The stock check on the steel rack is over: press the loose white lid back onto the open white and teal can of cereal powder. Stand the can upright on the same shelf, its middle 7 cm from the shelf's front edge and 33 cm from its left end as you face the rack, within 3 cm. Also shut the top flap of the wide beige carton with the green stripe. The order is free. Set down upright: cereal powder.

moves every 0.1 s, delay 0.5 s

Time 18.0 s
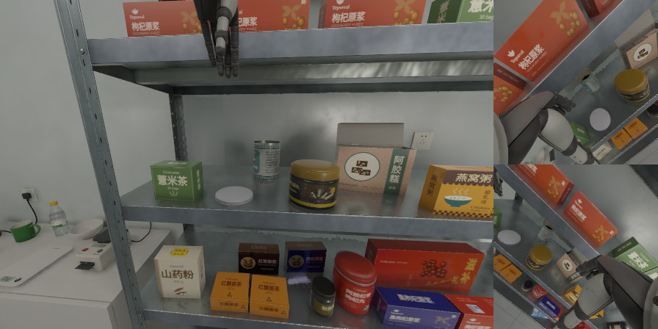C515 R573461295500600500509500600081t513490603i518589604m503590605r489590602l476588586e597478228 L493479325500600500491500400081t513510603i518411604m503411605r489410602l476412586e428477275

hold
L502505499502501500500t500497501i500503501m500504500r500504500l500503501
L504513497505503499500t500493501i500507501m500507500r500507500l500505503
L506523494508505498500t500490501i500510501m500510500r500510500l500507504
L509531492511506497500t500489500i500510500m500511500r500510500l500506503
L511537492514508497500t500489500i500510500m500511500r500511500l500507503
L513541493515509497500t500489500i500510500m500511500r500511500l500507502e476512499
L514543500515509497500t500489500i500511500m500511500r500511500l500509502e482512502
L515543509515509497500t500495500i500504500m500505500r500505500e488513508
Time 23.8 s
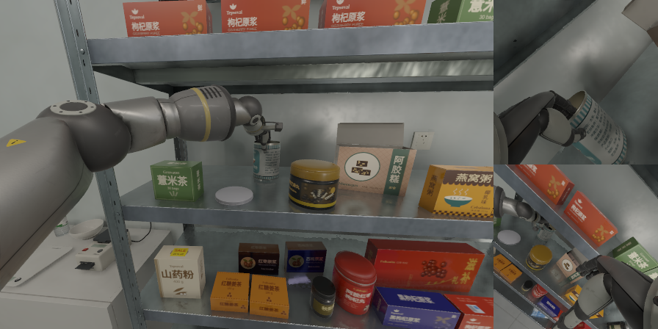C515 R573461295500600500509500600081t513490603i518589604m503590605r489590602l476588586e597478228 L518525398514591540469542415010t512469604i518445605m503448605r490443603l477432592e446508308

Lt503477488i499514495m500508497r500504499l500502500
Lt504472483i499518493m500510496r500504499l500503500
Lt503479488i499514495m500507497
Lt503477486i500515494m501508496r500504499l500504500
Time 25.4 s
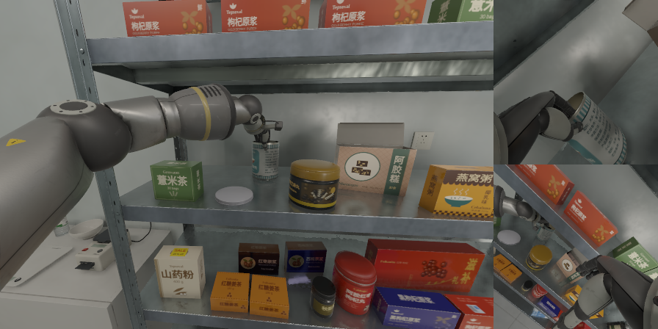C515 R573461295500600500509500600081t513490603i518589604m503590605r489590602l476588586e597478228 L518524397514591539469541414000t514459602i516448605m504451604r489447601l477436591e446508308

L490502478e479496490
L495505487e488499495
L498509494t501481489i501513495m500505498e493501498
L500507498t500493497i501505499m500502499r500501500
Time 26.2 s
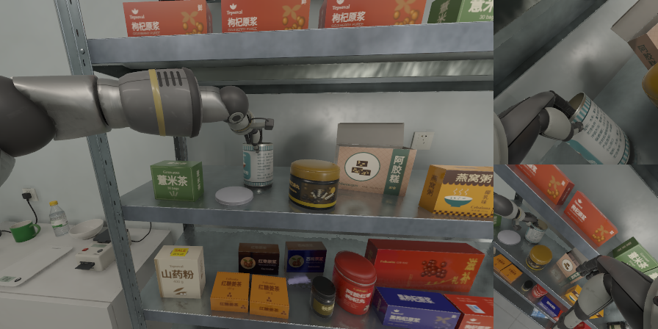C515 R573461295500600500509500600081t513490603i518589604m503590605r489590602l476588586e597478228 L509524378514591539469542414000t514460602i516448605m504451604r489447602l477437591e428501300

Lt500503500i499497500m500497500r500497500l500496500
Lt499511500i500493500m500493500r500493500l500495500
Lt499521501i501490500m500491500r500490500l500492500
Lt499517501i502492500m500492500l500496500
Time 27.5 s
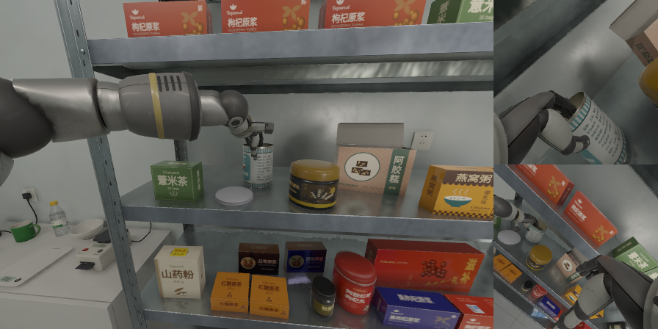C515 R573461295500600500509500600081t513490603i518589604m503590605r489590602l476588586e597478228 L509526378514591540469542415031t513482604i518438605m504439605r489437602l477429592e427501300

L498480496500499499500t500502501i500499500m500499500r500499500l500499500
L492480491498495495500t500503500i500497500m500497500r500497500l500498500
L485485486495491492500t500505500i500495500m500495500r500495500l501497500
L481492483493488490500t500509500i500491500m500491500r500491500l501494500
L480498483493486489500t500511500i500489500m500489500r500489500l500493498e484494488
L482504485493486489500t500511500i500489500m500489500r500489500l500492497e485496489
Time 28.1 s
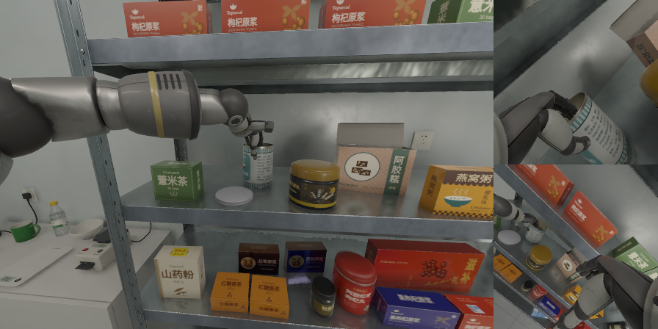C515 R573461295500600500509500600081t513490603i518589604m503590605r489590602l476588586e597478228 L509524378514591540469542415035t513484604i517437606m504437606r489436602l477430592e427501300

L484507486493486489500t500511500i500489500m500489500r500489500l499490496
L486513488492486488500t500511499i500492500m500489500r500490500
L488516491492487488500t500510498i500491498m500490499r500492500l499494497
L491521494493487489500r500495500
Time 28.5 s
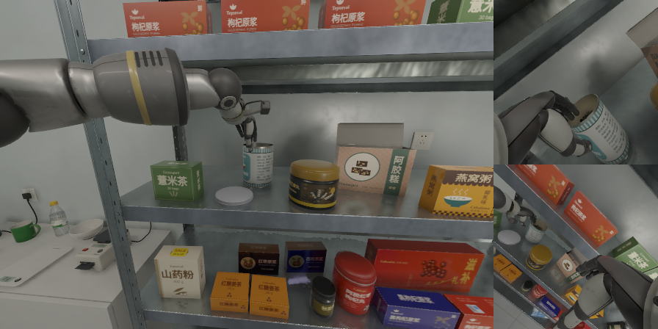C515 R573461295500600500509500600081t513490603i518589604m503590605r489590602l476588586e597478228 L504517373519591536484539409046t513490605i517431606m504431606r489431602l477426592e423498297

L494525495493486489500i500496499r500496500
L496527497493487489500m500499500e497506503
L497525498494489490500
L497519498495491493500
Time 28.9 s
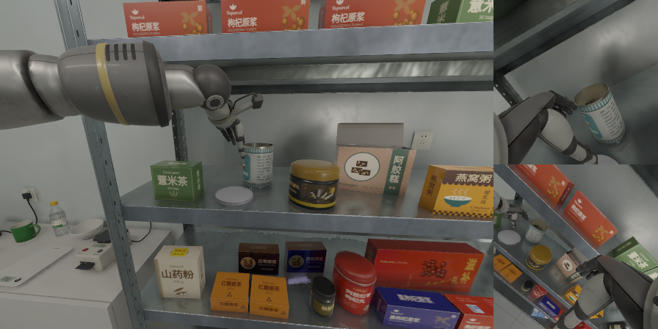C515 R573461295500600500509500600081t513490603i518589604m503590605r489590602l476588586e597478228 L497520366528591531510530405075t513504605i518417606m504417606r489417602l476415587e417498293

L497514498496493495500
L499508499
hold
L501500500500500500500
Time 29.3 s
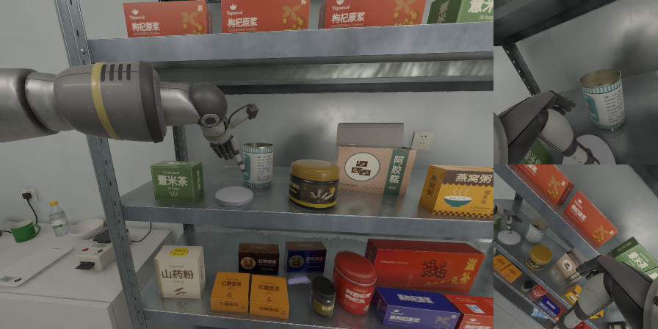C515 R573461295500600500509500600081t513490603i518589604m503590605r489590602l476588586e597478228 L494530364537589528532516407081t513510603i518410604m504411605r489410602l476412586e414501294

hold
hold
Lt500502499i500496498m500498499
Lt500509496i500489495m500493497r500496498l500499499
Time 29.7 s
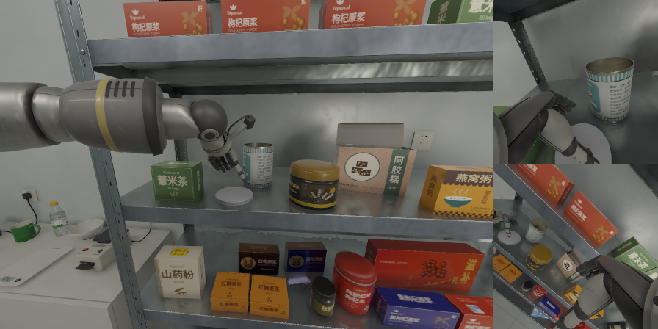C515 R573461295500600500509500600081t513490603i518589604m503590605r489590602l476588586e597478228 L493537363541587527542508410081t513511603i518411604m504410605r489410602l476412586e413503295

Lt500516491i500483490m500486492r500492495l500494496
Lt499517488i500484489m500486491r500484490l499487489
Li500491493m500487490r500484488l498485487
Lt500505494i500492492m500491492l499490490
Lt501502497i500497496r500494495
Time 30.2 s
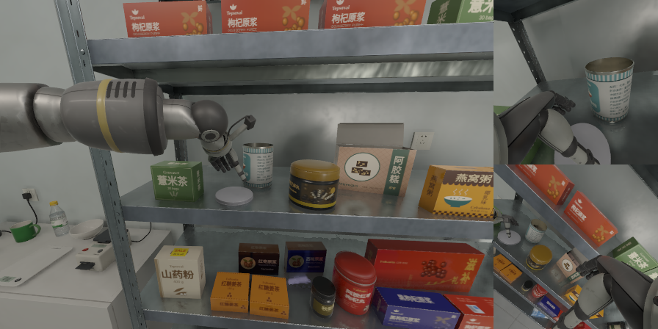C515 R573461295500600500509500600081t513490603i518589604m503590605r489590602l476588586e597478228 L493537363541587527542508410081t513512603i518410604m504409605r489410602l476412586e413503295

Li500496495m500498498l499496495
Lt500501499i500498497
L500501500
L500510500
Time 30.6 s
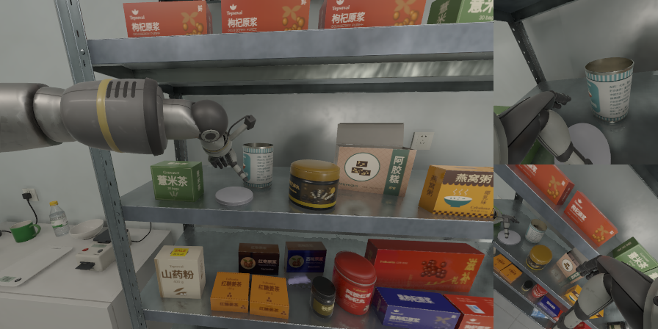C515 R573461295500600500509500600081t513490603i518589604m503590605r489590602l476588586e597478228 L493537363541587527542508410081t512529591i517395596m503393594r489393591l475400575e413503295

L500520501
L500526501
L500527501e499508504
L500524500
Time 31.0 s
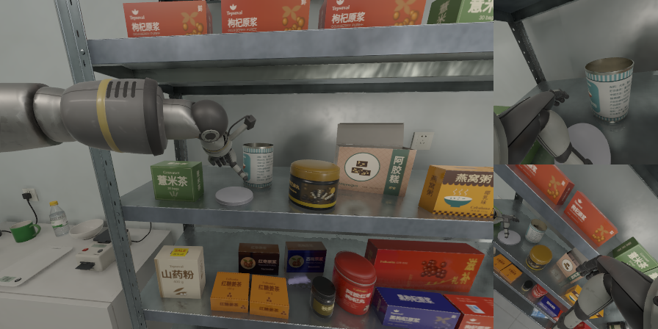C515 R573461295500600500509500600081t513490603i518589604m503590605r489590602l476588586e597478228 L493537363541587527542508410081t513531589i517390590m503390591r489389588l474395569e413503295

L501519500
L500515500
L500514500
L500509500
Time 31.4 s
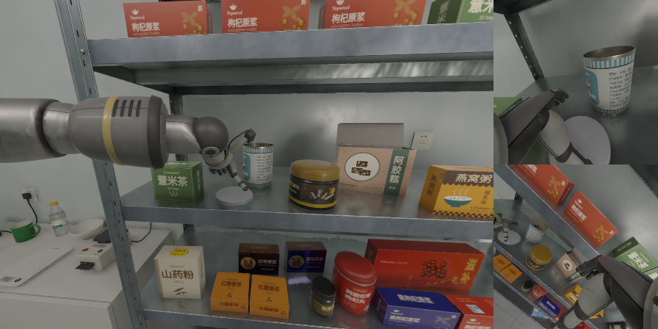C515 R573461295500600500509500600081t513490603i518589604m503590605r489590602l476588586e597478228 L494545364541587527542508410081t512531589i517390590m503390591r489389588l474394569e413506297

hold
hold
hold
L500501500
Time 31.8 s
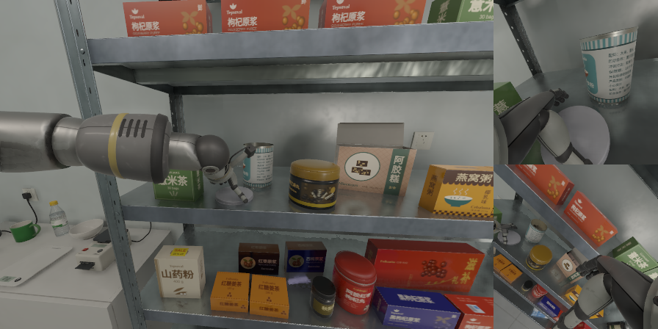C515 R573461295500600500509500600081t513490603i518589604m503590605r489590602l476588586e597478228 L494553364541587527542508410081t512531589i517390590m503390591r489389588l474394569e413509298

L500502500t500499502i500502502m500502502r500502501l501502502
Lt500495505i500505505m500505505r500505504l502504505
Lt500492507i500508507m500508507r500508507l502506507
Lt500489508i500510507m500510507r500510508l502508508
Li500509506m500511507r500511508l501510509
L500503501t499492505i500507504m500502501r500507504l500504504
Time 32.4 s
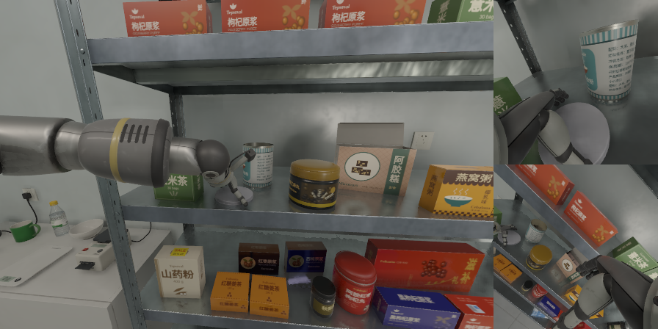C515 R573461295500600500509500600081t513490603i518589604m503590605r489590602l476588586e597478228 L494554364541587527542508410081t512531589i517390590m503390591r489389588l474394569e413510299

L500504501t499500501i500506504m500498499r500508504l500504503
Lt499502498i500501501m500503501r500510505l500504503
Lt498498500i500503501m500505502
L501504500
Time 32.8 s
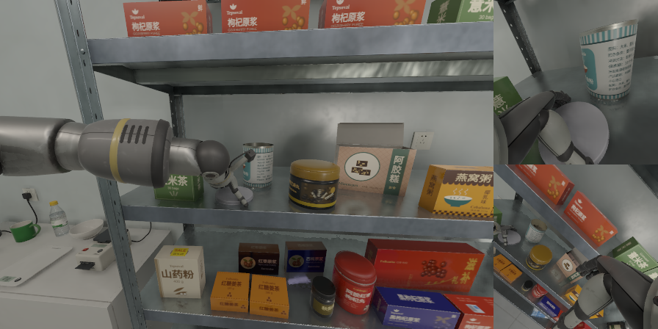C515 R573461295500600500509500600081t513490603i518589604m503590605r489590602l476588586e597478228 L494554364542587527542508410081t513526594i517398597m503397597r489395593l476401577e413510299

Lt499494503i500505502m500505502r499510505l500502501
Lr498511505l500502502
L501505500t498496502i500505502m500505502l500502502
Lt497497501i500505502m500507503r498510504l500502502
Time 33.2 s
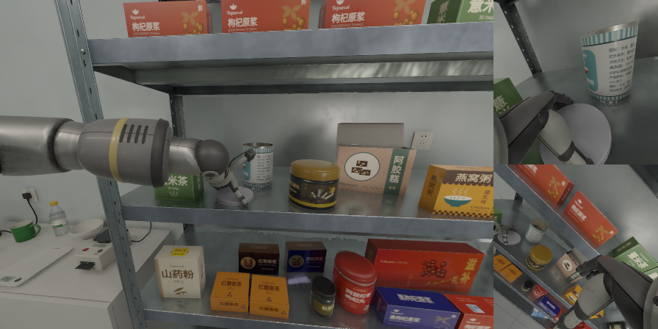C515 R573461295500600500509500600081t513490603i518589604m503590605r489590602l476588586e597478228 L493554364541587528542509410081t514525596i518404601m503399599r491398596l476408582e413510299

Lt496497501
Ll501501500
hold
L501506501
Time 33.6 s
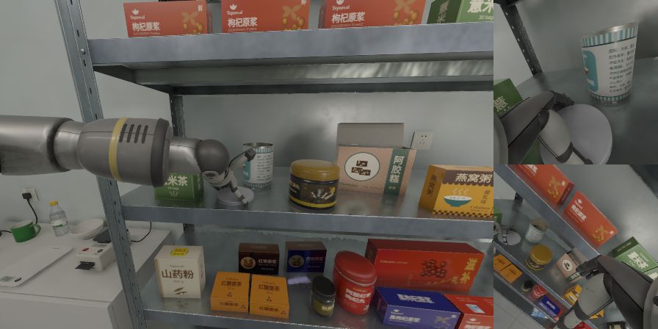C515 R573461295500600500509500600081t513490603i518589604m503590605r489590602l476588586e597478228 L493554364541587528542509410081t515521597i518406601m503402601r491401598l476411585e413510299

Lt494498500m501507502l500498499
L500500501500500500500r499504501l500499499
L500497501499500500500
L501493500
L500488500t498498501m500508502r500502501l500499500
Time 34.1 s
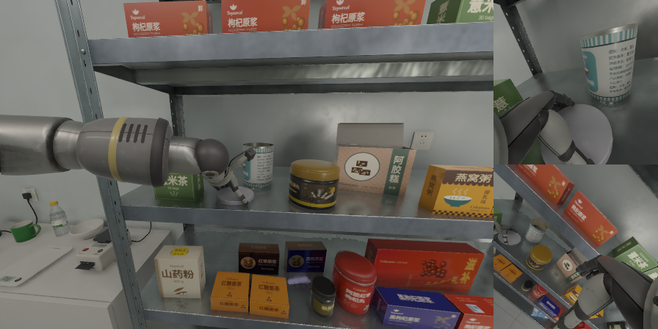C515 R573461295500600500509500600081t513490603i518589604m503590605r489590602l476588586e597478229 L493553364541587528542509410081t516520598i518408602m503402602r491402599l476412585e413510299

L500483499501500499500
L499477500504501500500
L498471501506501501500t499499500m500507502l500502501e498489492
L497467501507501501500e498487490
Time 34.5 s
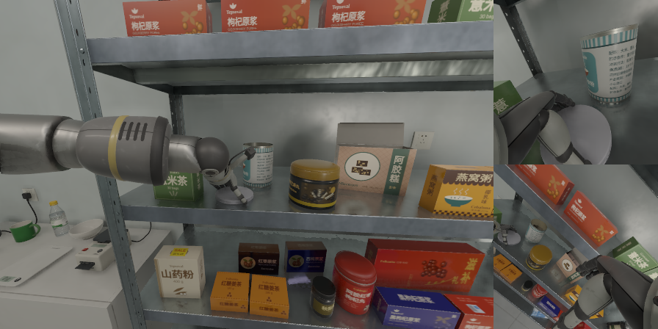C515 R573461295500600500509500600081t513490603i518589604m503590605r489590602l476588586e597478228 L493552364541587528543509410081t513520598i518410603m504402602r490403599l476411584e413509298

L497464500508501501500e498488490
L497464500508501501500m501508502r501503501l500499500e497490491
L498463501508501501500e499490492
L499464503507501501500e501490493
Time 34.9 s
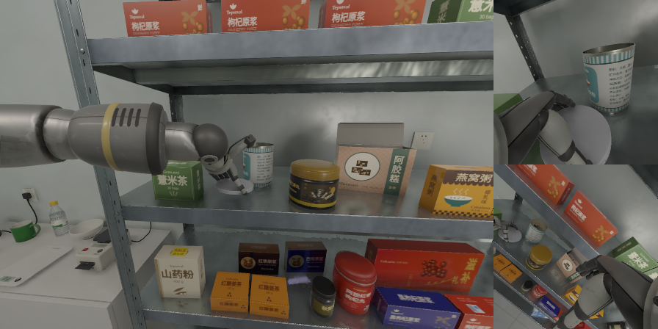C515 R573461295500600500509500600081t513490603i518589604m503590605r489590602l476588586e597478228 L493544364541586531542512410081t513519598i518411603m503402602r490402599l476410584e412507297

L502467506506501501500e505491496
L509476515502501500500e514493504
L516486524497502499500t497499500l500501501e523496512
L521495530494502499500e529499516
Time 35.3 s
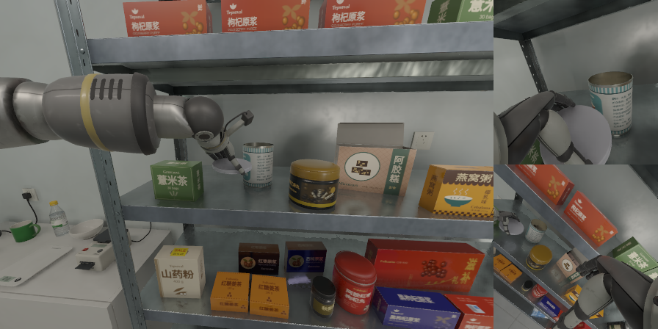C515 R573461295500600500509500600081t513490603i518589604m503590605r489590602l476588586e597478228 L492529364541582540540523411081t514520598i518411603m503402602r490403599l476410584e411502293

L522499531493502499500
L523501530492502499500
L522500530492501499500l500502501
L521501529492501499500
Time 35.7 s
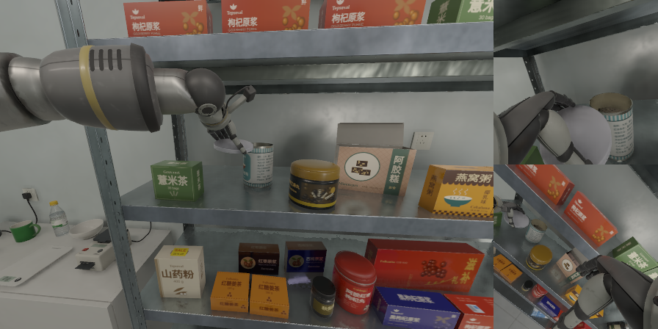C515 R573461295500600500509500600081t513490603i518589604m503590605r489590602l476588586e597478228 L494516369541580543539528412081t514520598i518411603m503402602r490403599l476410584e414499292

L520501527493502499500
L516501521495501499500t499499500l500499500
L511500515497500500500
L505500508498500500500
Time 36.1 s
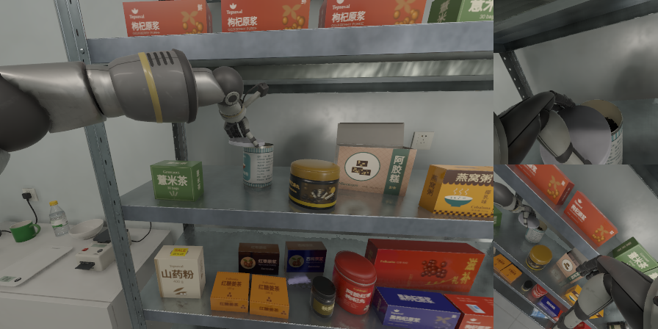C515 R573461295500600500509500600081t513490603i518589604m503590605r489590602l476588586e597478228 L504516381543584532536517408081t513520597i518411603m503402602r490403599l476411585e428499299

Lm500507502l501502501
hold
hold
hold
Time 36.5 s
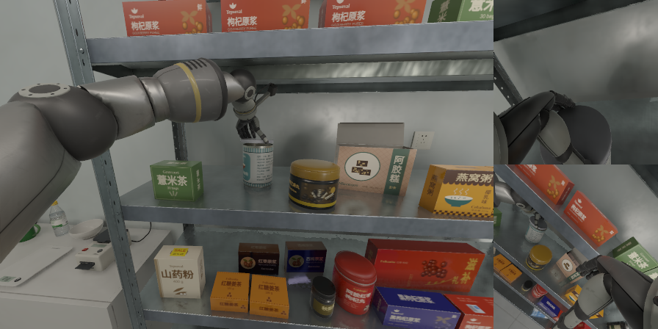C515 R573461295500600500509500600081t513490603i518589604m503590605r489590602l476588586e597478228 L512516391544587523535507406081t514520597i518411603m503402602r490403599l476410585e444503305

L499502499504500500500
L498505498507500500500t497499501i500501500r501501500l500501501e485496496
L498506498506500500500
L499505499502501500500
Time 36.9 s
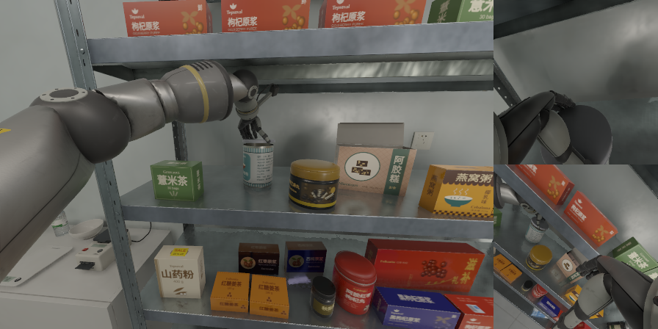C515 R573461295500600500509500600081t513490603i518589604m503590605r489590602l476588586e597478228 L513516393544587522534506406081t514520597i518411603m503403602r490403599l476413586e448504306

L501504500500506500500
L501502500500510500500
L500502500500513500500
L500502500500514500500
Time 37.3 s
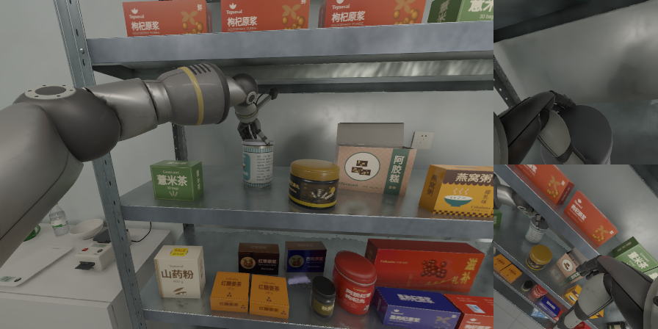C515 R573461295500600500509500600081t513490603i518589604m503590605r489590602l476588586e597478228 L512518392544585528534512407081t514521597i518411603m503403602r490403599l476413586e445504306

L500502501500513500500
L501502501500513500500
L501502500500514500500
L500501500500514500500
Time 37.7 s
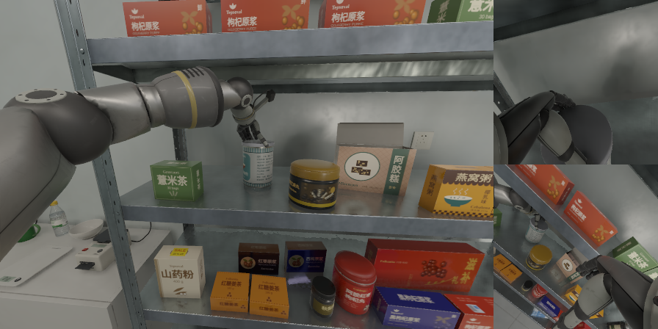C515 R573461295500600500509500600081t513490603i518589604m503590605r489590602l476588586e597478228 L512518392547585524525513404081t515521598i518411603m503403602r491403599l476412586e441505306

L500501501499513500500
L500502501499512500500t496498500i499502501m501506501r501500500
L501502500500505500500
L500502500500497500500
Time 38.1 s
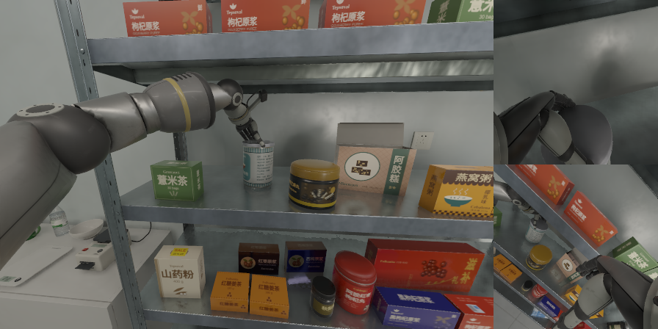C515 R573461295500600500509500600081t513490603i518589604m503590605r489590602l476588586e597478228 L512519392551585515506513401081t515521598i518411603m503403602r491403599l476412586e438509308

L501502501
L500502503
L499502503
L498502501
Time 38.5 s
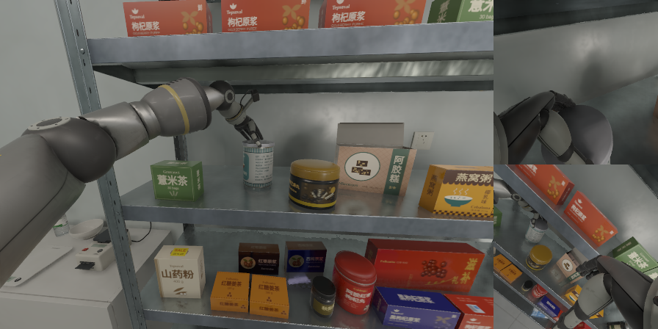C515 R573461295500600500509500600081t513490603i518589604m503590605r489590602l476588586e597478228 L512519392553585505489513401081t515521597i518411604m503403602r491403599l476413586e438513310

L498500498
L498499497e496495497
L500499497
L502499497
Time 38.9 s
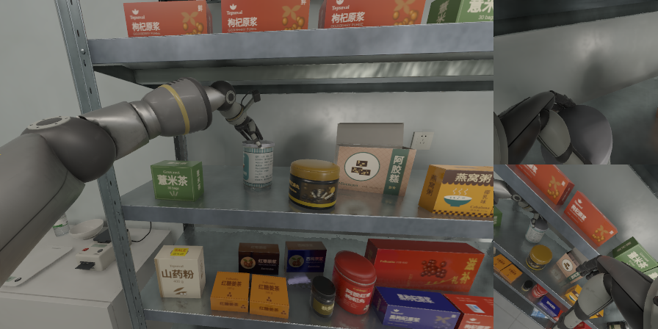C515 R573461295500600500509500600081t513490603i518589604m503590605r489590602l476588586e597478228 L512519392552585507492513401081t514520597i518412604m504403602r491403598l476412586e438512310

L503500499t499499500m500505501r499501500
L504500501
L503501502
L502501503
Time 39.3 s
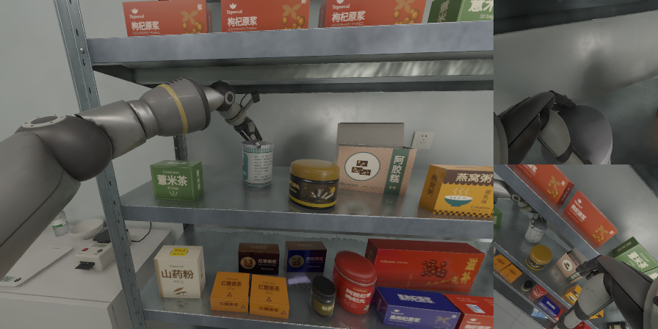C515 R573461295500600500509500600081t513490603i518589604m503590605r489590602l476588586e597478228 L512519391552585507492513401081t513520597i518412604m504403602r491403598l476412586e437512309

L499500503r500499500l500502501
L498500503
L497500501i501500500r499502501l500501500
L497501499t498499501l501499499
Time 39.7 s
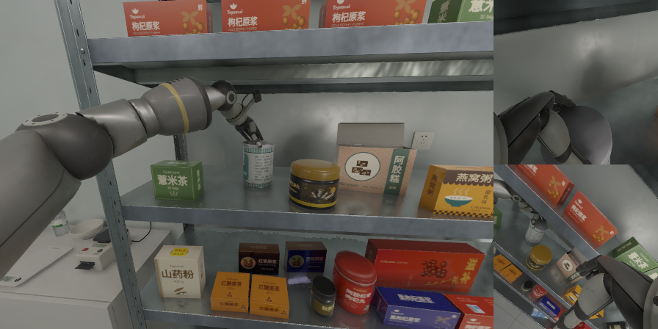C515 R573461295500600500509500600081t513490603i518589604m503590605r489590602l476588586e597478228 L513519391552585507492513401081t514520597i517412604m503403602r490403598l475412586e438511309

hold
L500500499l501498499
hold
L501500499
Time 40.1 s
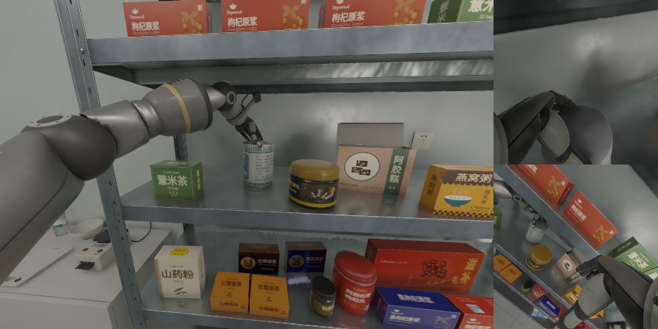C515 R573461295500600500509500600081t513490603i518589604m503590605r489590602l476588586e597478228 L512519392552585507492513401081t514520597i517412604m503403602r490402598l475413586e439512309

L500500499
hold
Lt498499500i499501500m500504501
Lt500499500i499500500m500501500r500501500
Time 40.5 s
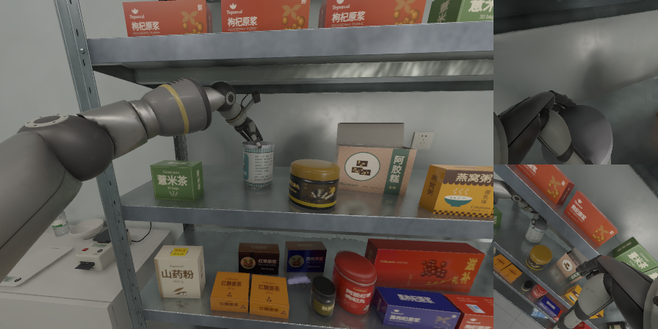C515 R573461295500600500509500600081t513490603i518589604m503590605r489590602l476588586e597478228 L512519392552585507492513401081t514520598i518412604m504402602r489403599l476411585e438512309

Lt500501500i500499500m500499500r500499500
Lm500499500r500499499l500499499
Lt499502499i501499499m500499499r500499499
Li500498499r500499499l500498498
Lt498503498i500496498m500497498r500497498l500496497
Lt500503498i500495497m500497497r500496497l500496497
